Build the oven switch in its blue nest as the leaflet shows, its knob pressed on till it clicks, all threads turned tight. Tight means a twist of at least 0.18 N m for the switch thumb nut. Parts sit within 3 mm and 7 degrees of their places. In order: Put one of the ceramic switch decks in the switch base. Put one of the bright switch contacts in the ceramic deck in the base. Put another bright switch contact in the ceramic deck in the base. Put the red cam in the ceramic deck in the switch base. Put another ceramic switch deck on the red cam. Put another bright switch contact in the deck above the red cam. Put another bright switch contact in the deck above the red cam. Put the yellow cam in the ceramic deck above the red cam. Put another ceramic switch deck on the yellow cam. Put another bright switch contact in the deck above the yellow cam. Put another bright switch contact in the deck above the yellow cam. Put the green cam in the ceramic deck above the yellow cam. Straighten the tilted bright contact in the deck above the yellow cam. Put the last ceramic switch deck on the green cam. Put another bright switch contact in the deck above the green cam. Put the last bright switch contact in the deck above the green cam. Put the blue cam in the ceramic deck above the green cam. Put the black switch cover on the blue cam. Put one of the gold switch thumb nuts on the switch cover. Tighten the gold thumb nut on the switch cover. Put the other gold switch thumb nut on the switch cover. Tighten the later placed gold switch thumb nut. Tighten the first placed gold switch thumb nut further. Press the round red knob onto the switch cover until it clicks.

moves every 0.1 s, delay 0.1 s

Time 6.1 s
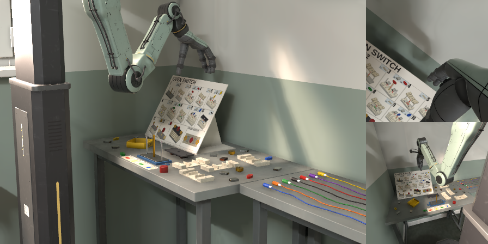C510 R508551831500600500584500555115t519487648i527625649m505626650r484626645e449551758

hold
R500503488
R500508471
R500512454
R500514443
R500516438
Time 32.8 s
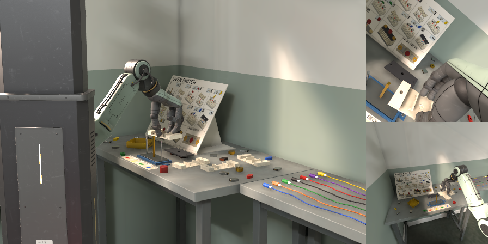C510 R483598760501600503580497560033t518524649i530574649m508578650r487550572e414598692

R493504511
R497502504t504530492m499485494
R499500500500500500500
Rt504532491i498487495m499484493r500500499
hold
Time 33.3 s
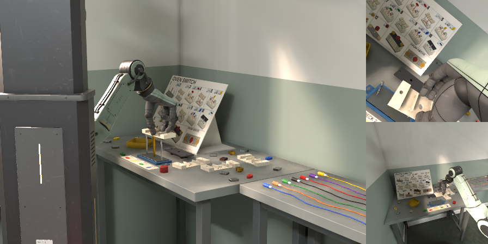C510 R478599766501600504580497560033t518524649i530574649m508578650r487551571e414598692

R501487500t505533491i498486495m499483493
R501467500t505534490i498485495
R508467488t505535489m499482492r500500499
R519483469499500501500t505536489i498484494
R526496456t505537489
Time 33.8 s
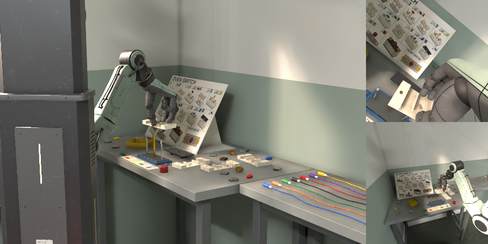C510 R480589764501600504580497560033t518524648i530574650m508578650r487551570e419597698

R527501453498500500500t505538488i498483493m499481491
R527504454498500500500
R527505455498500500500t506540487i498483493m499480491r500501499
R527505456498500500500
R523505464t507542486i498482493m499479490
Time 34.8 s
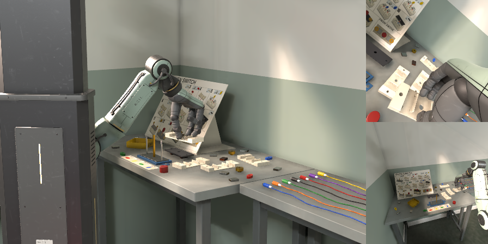C510 R502595728499600500580500560032t515524648i531572649m509579650r487552568e421597690

R517512477
R517515477
R516518479
R513520481
R508514488
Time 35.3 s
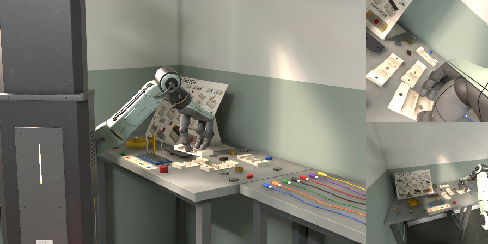C510 R511604717499600500580500560032t515525648i531572649m509579650r487552568e421597688

R503505496
hold
hold
hold
R504510494
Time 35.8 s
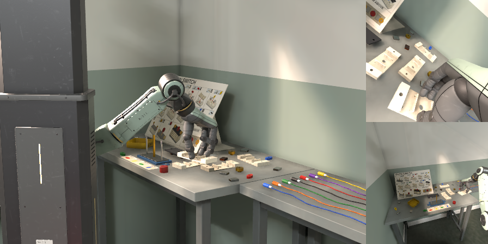C510 R513608714500600500580500560032t515525648i531572649m509579650r487552568e420597688

R508521489t507536489i497486495m498481492r499500499
R507525490t506529492i498489496m498485493
R505523493t506523495i498492497m499488495
R503521495t505520496i499493498m499489496
R502518497t504517497i499494498m500490496
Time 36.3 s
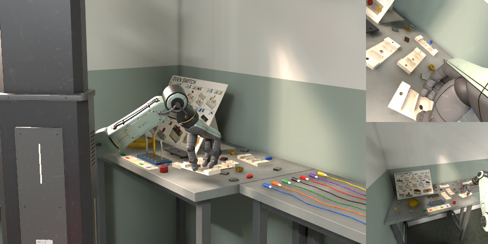C510 R516618710499600500580501560032t516524648i530573649m508579650r486552567e418598688

R501514498t503515497i499494498m500491496
R501510499t503514497i499495498m500492497
R500506500t503513497
R499504500t502512498m499493497
R500502500i500496499
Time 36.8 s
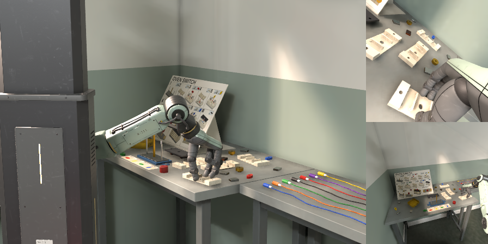C510 R516625709499600500580500560033t518524648i530574649m509578650r486552567e415598687

Rt502512498
hold
Rt502512498
R500501500i499497499m499495498
Rt501506499i500504500m500501499r501499503
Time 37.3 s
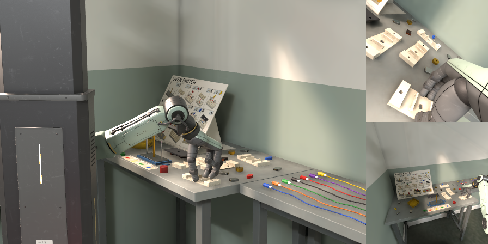C510 R517625709500600500580500560033t519523648i530574649m508578650r486552567e415598687

Rt501496500i501517501m500513500r501499506
Rt501489500i501521501m500520500r501496509
Rt500486500i500522500m500519500r500497508
Rt500487500r500499506
Rt500495500m500504500
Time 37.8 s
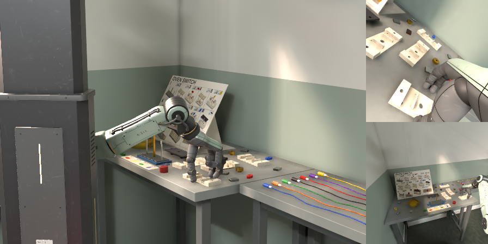C510 R517626709499600500580500560066t519513648i531598650m508599649r487548577e415598687

Rt500500501i500501500
R501498498t500504500i500498500m500498500
R505488490500498500500
R510478482500497500500t500502500
R514477475500496500500
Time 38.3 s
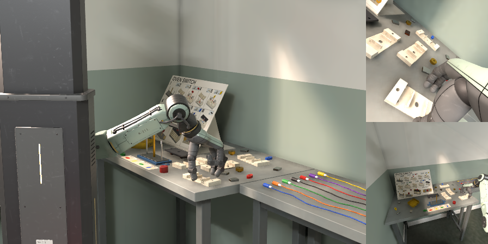C510 R518622706500600500579500561067t519513648i530599650m508599649r487548579e417598687

R515482474500496500500
R510490483
hold
hold
hold
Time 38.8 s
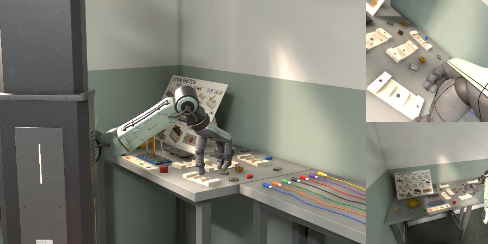C510 R523616698500600500576500565066t519513649i530599650m508599649r487548579e427596685

R500510500
R501520500500501500500
R500519501
R500512501
R500509500
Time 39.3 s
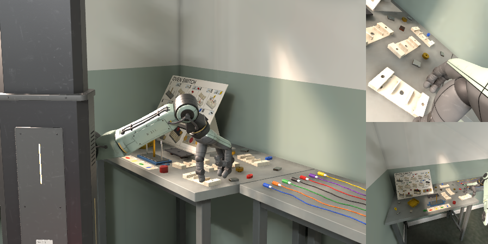C510 R523622698500600500577500564066t519513649i530599650m508599649r487548579e425597685

R500509500
R500507500
R500503500
hold
Rt500501500i500498500m500499500
Rt500504500i500495500m500495500
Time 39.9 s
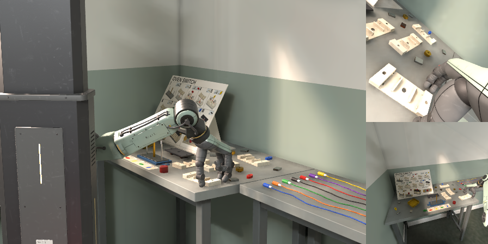C510 R523626698500600500577500564066t519513649i530599650m508599649r487548579e423597686

Ri500495500
Rt500504500i500495500m500496500
Rt500504500i500495500m500496500
Rt500504500i500495500m500496500
Rt500504500i500496500m500496500
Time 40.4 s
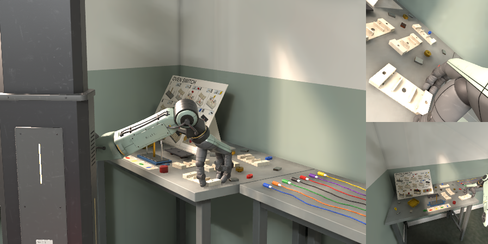C510 R523626698500600500577500564055t520518649i530592650m508593649r487548579e423597686

Rt500499500i500501500m500496500
Rt500501500i500501500m500501500
Rt501517497i499492499m500494498r500500499
Rt503535492i499483497m499486496r500500496
Rt504545486i498478495m499479493
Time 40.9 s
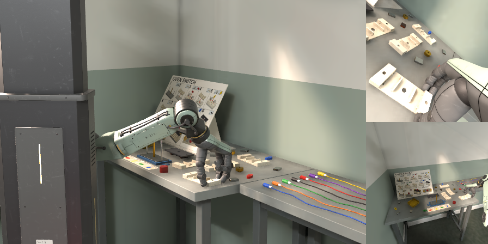C510 R523626698500600500577500564049t520522648i530589650m508590649r487548579e423597686

R500500500t504543486i498478495m499479493r500500496
Rt504543485i497479494m500475492r500500497
Rr500500497
Rt503542485r500501497
hold
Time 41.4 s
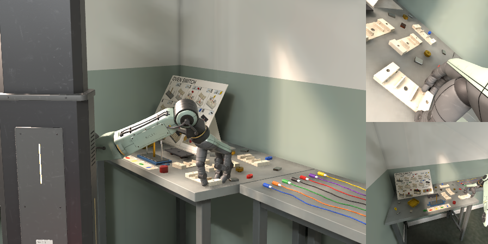C510 R523626698500600500577500564044t520525648i531586649m507590650r487549573e423597686

R500500500r500501497
R500495500
R500488500m500474491r500501497
R500480501
R498473503
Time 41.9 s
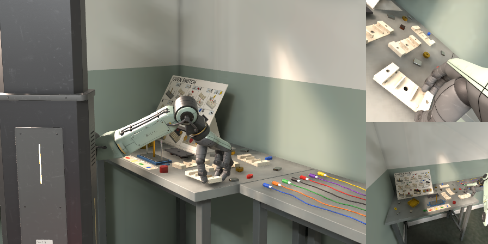C510 R523622698500600500577500564044t520525648i531586649m507590650r487550568e424597686

R491464513r499501499
R483458526501501500500
R474464539
R467475548
R466485551501501501500
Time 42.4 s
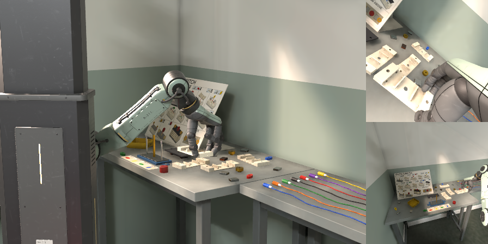C510 R514604711501600500578499563044t520525648i531586649m507590650r486551567e425597687

R467491550502501500500
R468495548t502542486
R470496545502501500500
R471496543
R472496542502500501500
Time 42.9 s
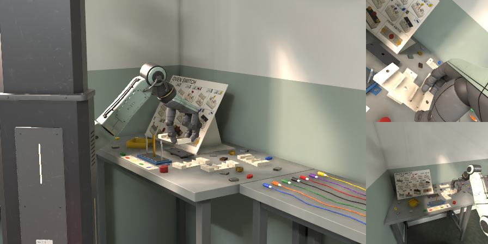C510 R496600737501600501579498561044t520525648i531586649m507590650r486551567e414598689

R473496541502500501500
R473497540
R473497540502501500500
R476497536
R482500527
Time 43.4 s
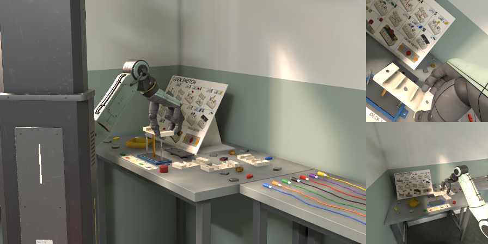C510 R481598759501600503580497560044t520525648i531586649m507590650r486551567e413598690

R489503517
hold
hold
R500500500
R500500500
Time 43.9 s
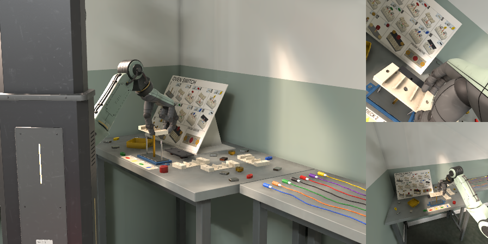C510 R477599765501600504580497560044t520525648i531586649m507590650r486551567e413598691

R500501500
R502503501499500501500
R502504501
R501504501
R500504500
R500505499t501542486
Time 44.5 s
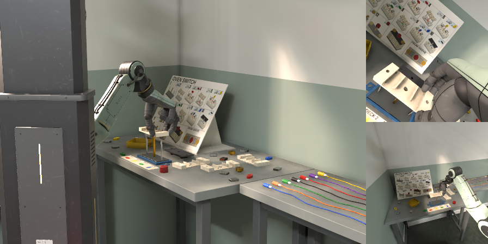C510 R478600766500600502580498560044t520525648i531586649m507590650r486551567e413598692

R500506500
R500506500
R500507500
R500507500
R500505500
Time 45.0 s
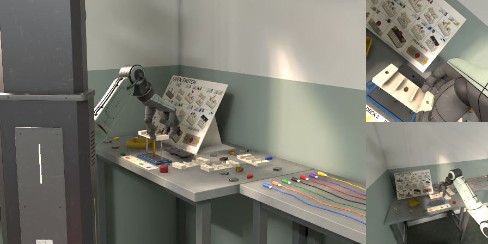C510 R478604766500600502580498560044t518525648i531585649m507590650r486551567e411598690

hold
R500501500t505542486m501473490
hold
hold
R499502500498502499500
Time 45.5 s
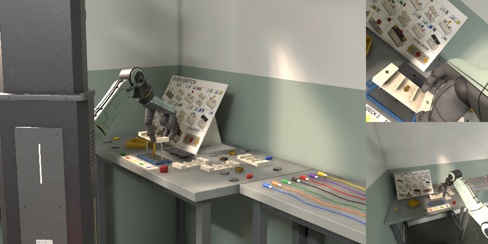C510 R478605766500600503580498560044t517525648i531585649m509591650r486551567e411598689

R499504500498504498500
R499505501
R500505500499501499500
R500504500t507542486i497480495
R500504500
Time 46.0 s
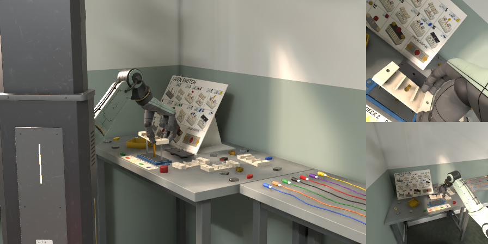C510 R478607766502600501582498557044t517525648i531585649m509591650r486551567e410598688

R500504500
R500505500
hold
Rt508542486
hold
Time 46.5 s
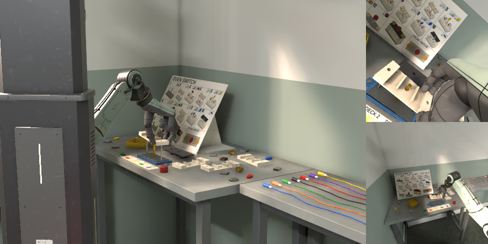C510 R478608766502600501582497557044t517525648i531584649m509591650r486551567e410598687

hold
R500502500
R500499500t509543485
R500496500
R499493500
R500492500
R500493500
